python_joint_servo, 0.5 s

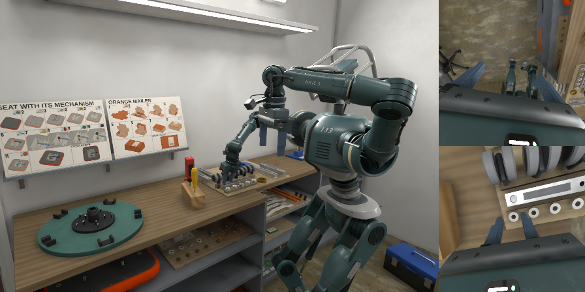R joints 96 72 -118 118 67 -77 119, 385 -374 856, 9 -24 -97, -92 -38 1, 38. L joints 143 39 -119 92 129 -98 45, 430 213 1202, 0 0 -100, 0 -100 0, 110. Torso joints 388. Base. Camera 794 935 1408, -26 -93 -25, -96 26 1
right.servo_j([1.670, 1.257, -2.054, 2.068, 1.172, -1.341, 2.080])
right.gripper.move(0.038)
left.servo_j([2.491, 0.683, -2.069, 1.599, 2.249, -1.705, 0.783])
left.gripper.move(0.110)
torso.move(0.388)
base.move(0.000, 0.000, 0.000)

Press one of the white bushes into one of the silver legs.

right.servo_j([1.617, 1.213, -2.116, 2.025, 1.100, -1.252, 2.133])
left.servo_j([2.490, 0.683, -2.069, 1.600, 2.248, -1.704, 0.784])
